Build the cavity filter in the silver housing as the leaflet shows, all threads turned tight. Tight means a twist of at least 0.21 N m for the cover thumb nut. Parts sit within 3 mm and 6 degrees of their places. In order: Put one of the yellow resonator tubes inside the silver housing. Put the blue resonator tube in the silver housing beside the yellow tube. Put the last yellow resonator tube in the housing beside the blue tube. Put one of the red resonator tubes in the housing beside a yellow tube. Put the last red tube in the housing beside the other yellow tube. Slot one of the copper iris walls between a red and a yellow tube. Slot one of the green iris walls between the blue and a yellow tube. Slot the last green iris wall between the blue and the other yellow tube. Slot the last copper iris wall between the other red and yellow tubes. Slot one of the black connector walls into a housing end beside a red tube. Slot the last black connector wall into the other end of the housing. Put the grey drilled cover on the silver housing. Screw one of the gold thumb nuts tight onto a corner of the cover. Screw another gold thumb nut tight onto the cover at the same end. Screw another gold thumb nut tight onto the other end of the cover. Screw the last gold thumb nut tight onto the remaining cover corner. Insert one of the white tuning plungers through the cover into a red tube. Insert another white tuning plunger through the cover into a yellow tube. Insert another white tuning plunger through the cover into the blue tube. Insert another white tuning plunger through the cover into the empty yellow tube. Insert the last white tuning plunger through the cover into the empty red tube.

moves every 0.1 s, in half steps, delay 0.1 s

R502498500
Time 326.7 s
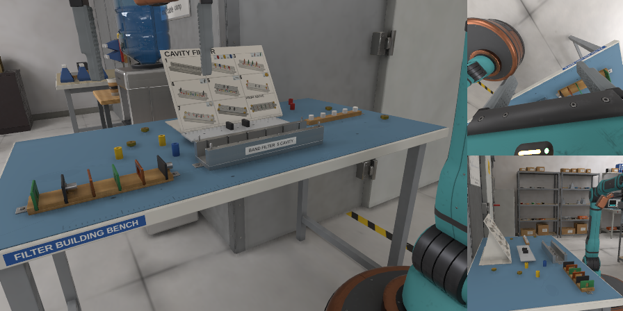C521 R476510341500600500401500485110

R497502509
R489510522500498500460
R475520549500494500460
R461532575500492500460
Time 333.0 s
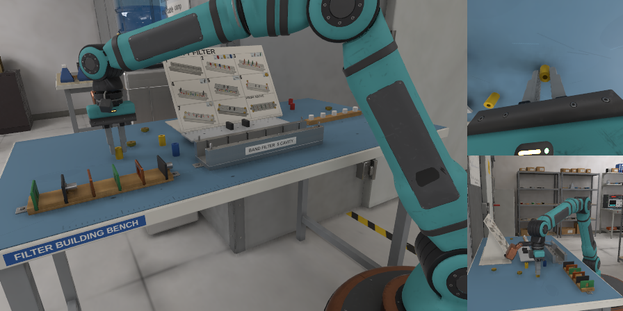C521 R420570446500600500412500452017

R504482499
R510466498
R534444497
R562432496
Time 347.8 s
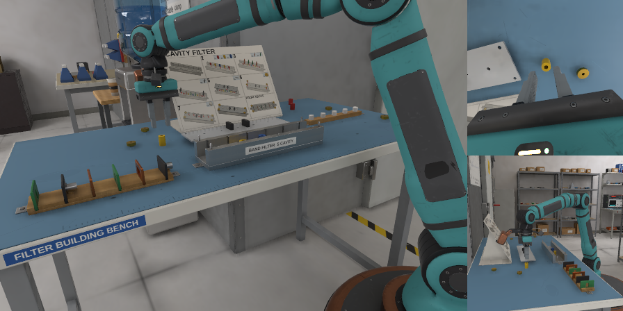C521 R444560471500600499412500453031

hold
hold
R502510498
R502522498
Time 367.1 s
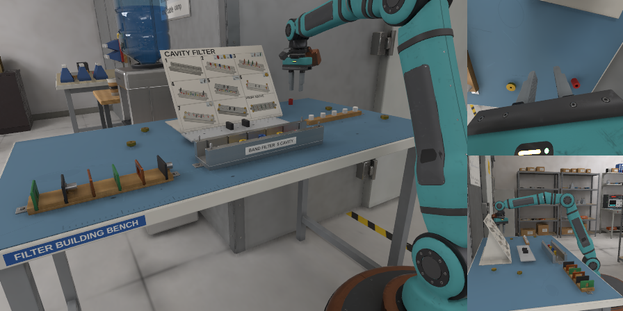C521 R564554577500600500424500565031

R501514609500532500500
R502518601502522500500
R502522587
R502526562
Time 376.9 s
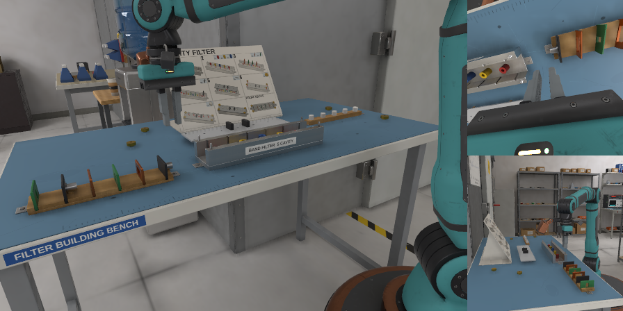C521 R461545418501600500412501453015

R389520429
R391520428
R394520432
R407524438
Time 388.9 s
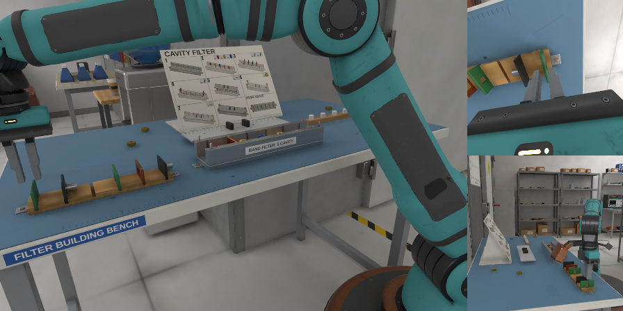C521 R402560383500600500412500453015

R502528500
R502518500
R502508498
hold
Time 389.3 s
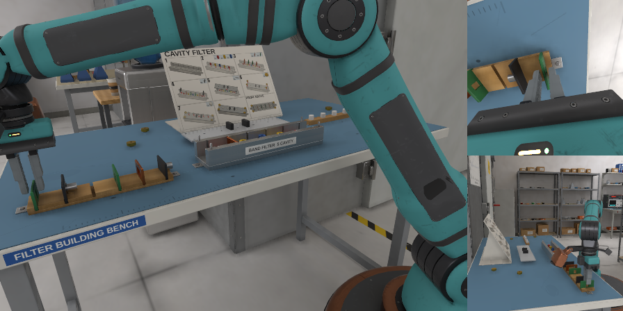C521 R402565383500600500412500453015

hold
R502496500502500500485
hold
hold
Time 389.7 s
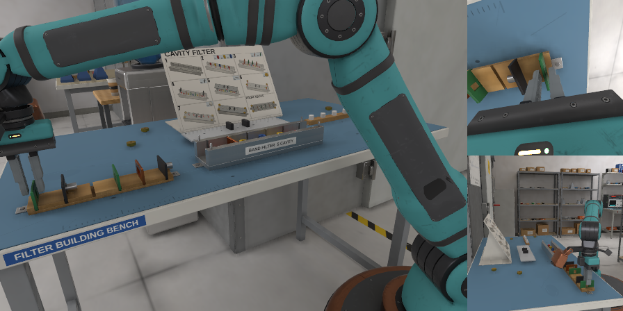C521 R402566383500600500412500453005

hold
R504494497
R504480497
R504460499
R513430506
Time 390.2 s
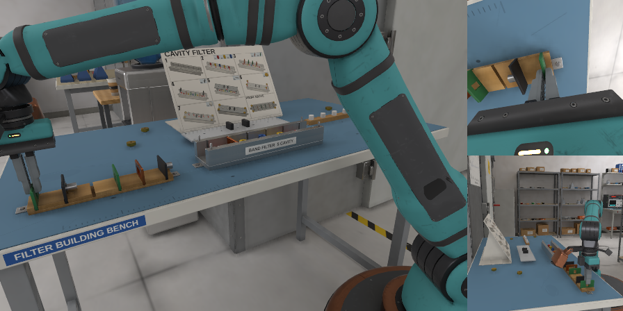C521 R402565383500600500412500453004

R527410514
R558418531
R587440549
R609468560
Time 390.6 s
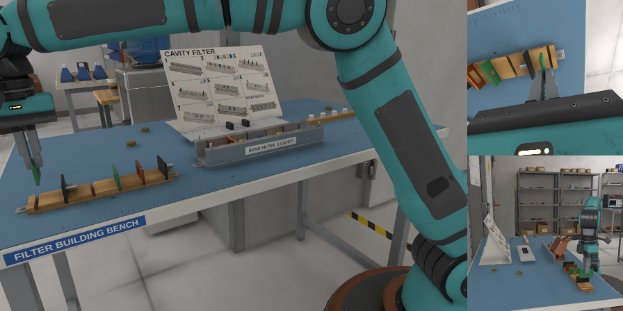C521 R406552385500600500412500453004

R614484565
R614494565500500500500
R614494565
R616494564
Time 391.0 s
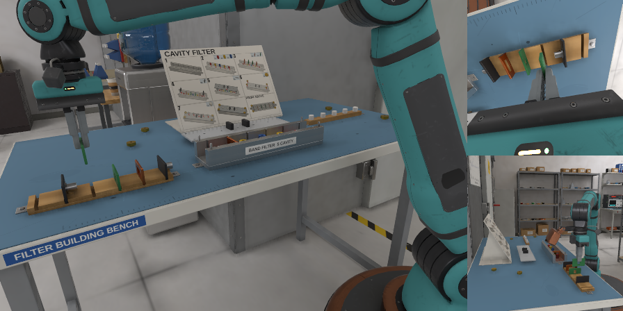C521 R425548397500600500412500453004

R616492564
R616494564
R616492564
R616492564
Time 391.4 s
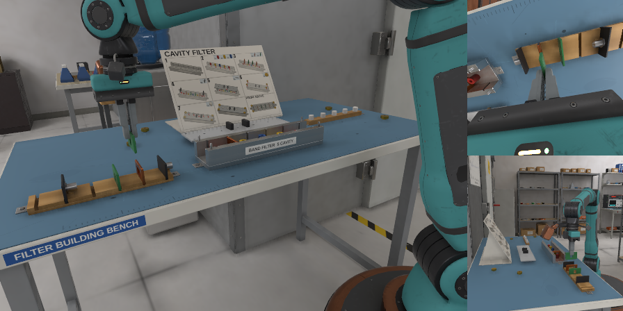C521 R446548409500600500412499453004

R616492564
R614494567
R614494565
R614492565
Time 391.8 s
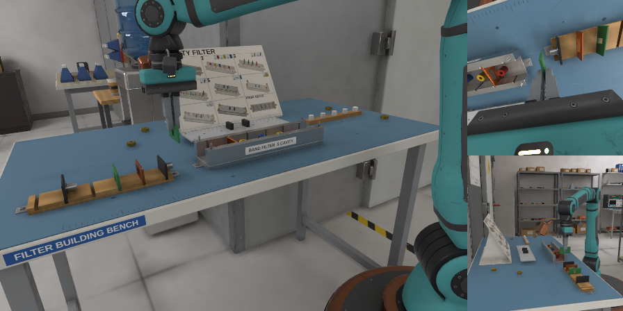C521 R467547421500600500412499453004

R616492564
R616492564
R614494565
R611496563
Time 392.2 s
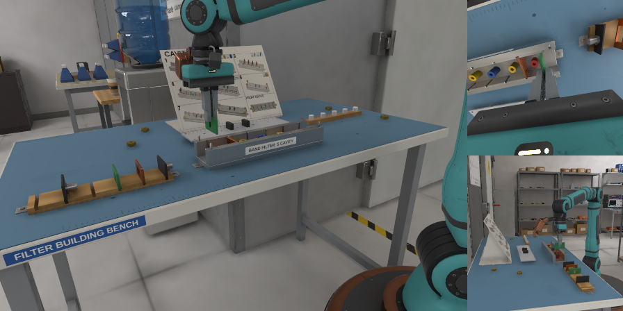C521 R487546433500600499412499453004

R605502560
R587514549
R565526536
R538532520
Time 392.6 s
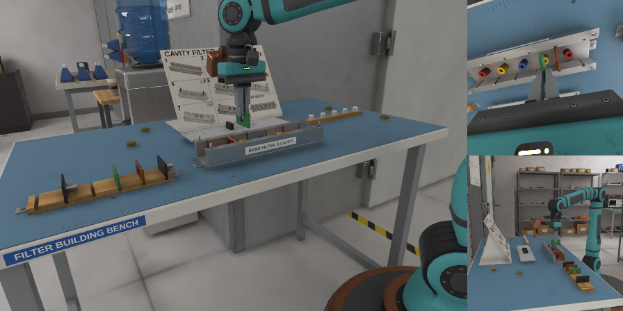C521 R506547444499600499412499453004

R518528509
R506516501
hold
hold
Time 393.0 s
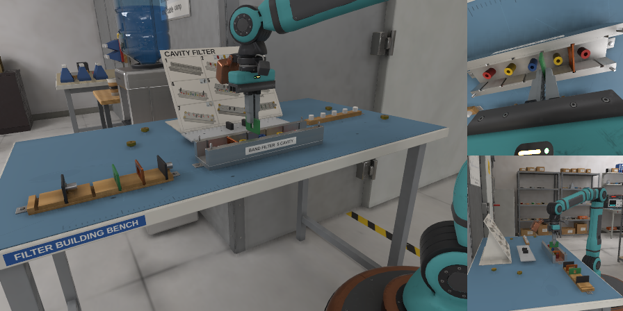C521 R511552447500600500412500453004

hold
R502500498
R502504498
R502508500
R502510500500500502500
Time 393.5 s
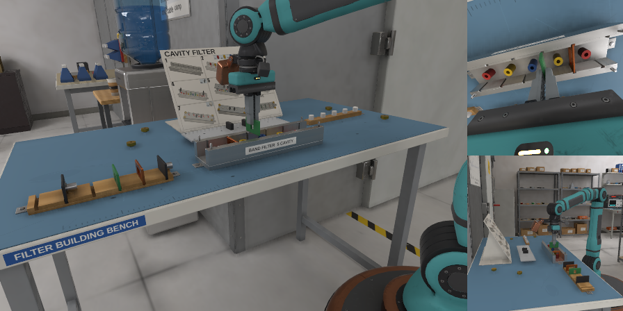C521 R511553447500600500412500453004

R502512500
R502510498
R502510498
R502510498
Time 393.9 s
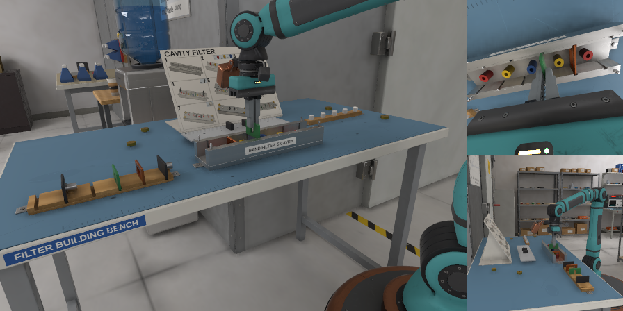C521 R511555447499600500412499453004

R502510498
R502510498
R502510500
R502510500
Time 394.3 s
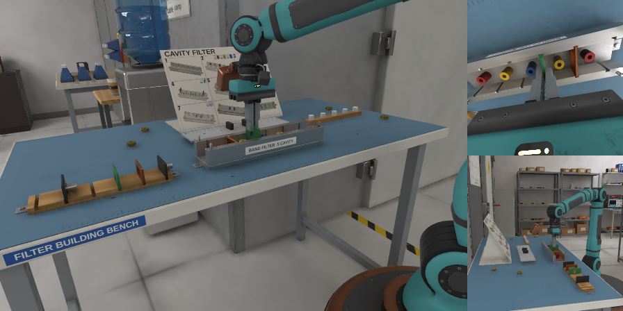C521 R511558447499600500412499453004

R502510500
R502510498
R502510498
R502510498
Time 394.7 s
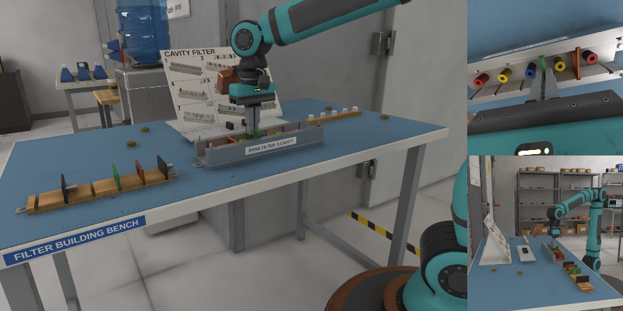C521 R511560447499600500412499453004

R502510500
R502512500
R502512498
R502512498
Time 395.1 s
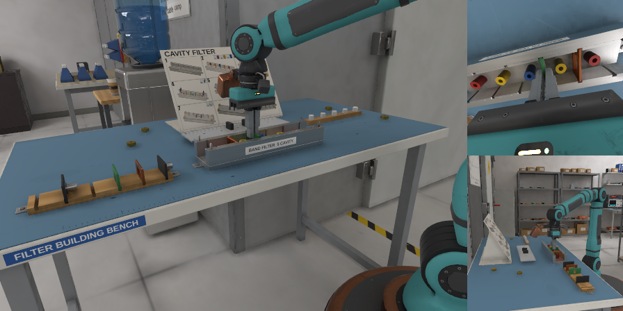C521 R511562447499600500412499453004

R502508498
hold
hold
R502498498
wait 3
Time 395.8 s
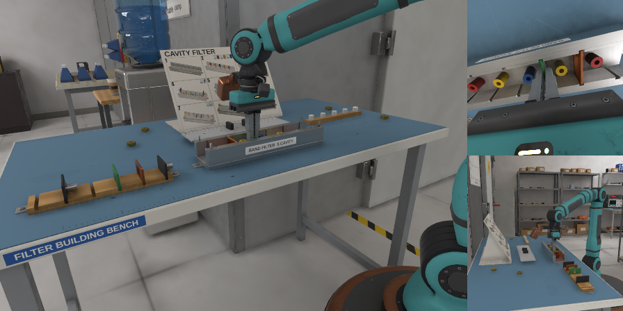C521 R511564447499600500412500453004

R502498500500500500511
hold
hold
hold
R502490498
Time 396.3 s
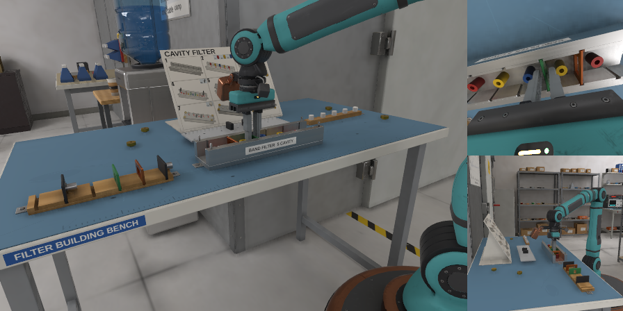C521 R510564447500600500412500453015

R502476498
R499454496
R491422491
R473404480
